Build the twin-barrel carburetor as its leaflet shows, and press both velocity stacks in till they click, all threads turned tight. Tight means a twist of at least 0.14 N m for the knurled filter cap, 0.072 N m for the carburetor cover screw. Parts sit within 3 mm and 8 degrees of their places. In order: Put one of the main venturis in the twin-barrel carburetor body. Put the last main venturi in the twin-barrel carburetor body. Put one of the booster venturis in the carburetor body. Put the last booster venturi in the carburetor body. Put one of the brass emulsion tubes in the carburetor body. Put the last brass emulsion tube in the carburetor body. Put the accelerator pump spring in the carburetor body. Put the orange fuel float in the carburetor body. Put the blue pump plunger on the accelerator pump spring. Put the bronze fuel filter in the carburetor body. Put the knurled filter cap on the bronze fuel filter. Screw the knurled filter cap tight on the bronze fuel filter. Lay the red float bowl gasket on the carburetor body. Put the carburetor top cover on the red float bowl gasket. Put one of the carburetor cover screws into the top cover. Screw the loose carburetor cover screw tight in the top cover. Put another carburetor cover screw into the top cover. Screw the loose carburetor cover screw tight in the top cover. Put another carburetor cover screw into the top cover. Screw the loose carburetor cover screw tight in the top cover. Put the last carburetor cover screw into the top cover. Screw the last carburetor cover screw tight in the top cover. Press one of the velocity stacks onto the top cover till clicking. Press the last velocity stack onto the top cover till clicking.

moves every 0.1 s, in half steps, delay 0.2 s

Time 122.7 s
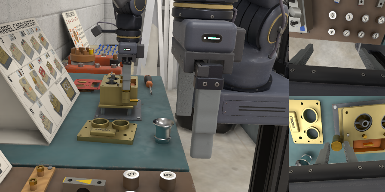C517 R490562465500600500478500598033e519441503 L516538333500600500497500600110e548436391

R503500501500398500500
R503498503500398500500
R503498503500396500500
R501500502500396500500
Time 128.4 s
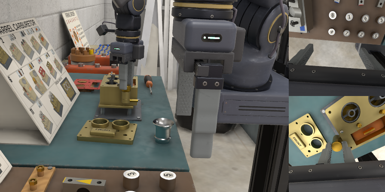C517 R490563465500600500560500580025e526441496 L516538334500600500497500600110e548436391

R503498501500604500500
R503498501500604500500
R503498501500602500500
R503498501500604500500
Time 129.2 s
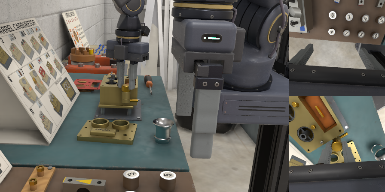C517 R490563465500600500579500439025e540445480 L516538333500600500497500600110e548436391

hold
hold
hold
R501498502501500502510
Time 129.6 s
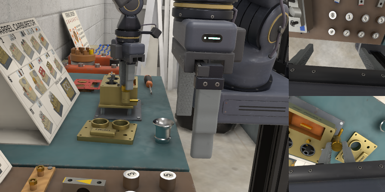C517 R490563465500600500553500415025e542447477 L516538333500600500497500600110e548436391

R501498502501500502508
hold
hold
hold
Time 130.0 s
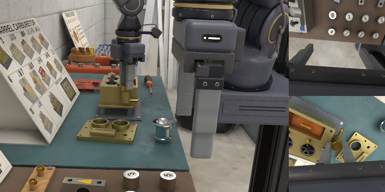C517 R490563465500600500553500415033e543447477 L516538333500600500497500600110e548436391

hold
R503500503500476500500
R503498503500434500500
R502498504500406500500
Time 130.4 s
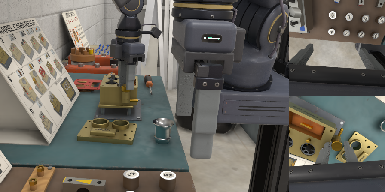C517 R490563465500600501559501419033e542447478 L516538333500600500497500600110e548436391

R501498502500400500500
R503500501500398500500
R503498501500398500500
R501498502500398500500
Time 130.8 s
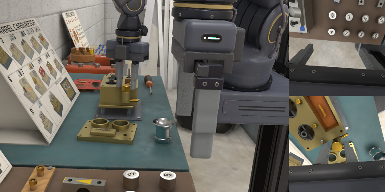C517 R490563465500600500598500481033e535443485 L516538333500600500497500600110e548436391

R501498502499398498500
R501498502499396498500
R501500502500396500500
R503500501500396500500
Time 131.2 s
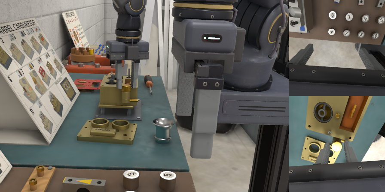C517 R490563465500600500583500556033e528441493 L516538333500600500497500600110e548436391

R503498501500396500500
R501498502500400500500
R502500504500398500500
R503500501500398500500
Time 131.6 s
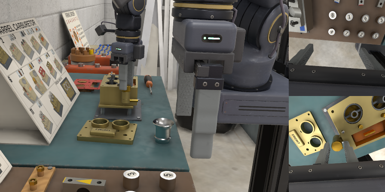C517 R490563465500600500517500599033e521441500 L516538333500600500497500600110e548436391

R503498501500398500500
R503498501500398500500
R502498504500396500500
R502498504500400500500
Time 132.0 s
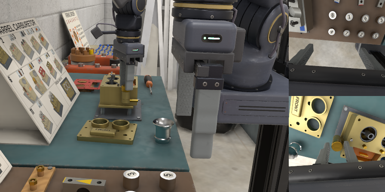C517 R490563465500600500441500581033e514442507 L516538333500600500497500600110e548436391

R503500501500400500500
R503500501500396500500
R501498502500398500500
R501498502500396500500
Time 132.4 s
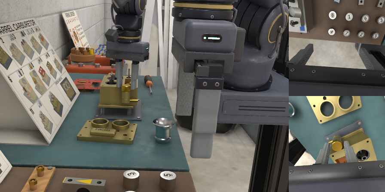C517 R490563465500600500401500517033e508445514 L516538333500600500497500600110e548436391

R503500501500398500500
R503500503500396500500
R503500503500396500500
R501500502500396500500
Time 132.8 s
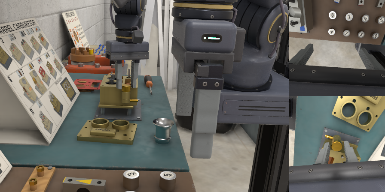C517 R490563465500600500419500441033e502449520 L516538333500600500497500600110e548436391

R501498502500396500500
R503498501500398500500
R503500501500398500500
R501500502500396500500
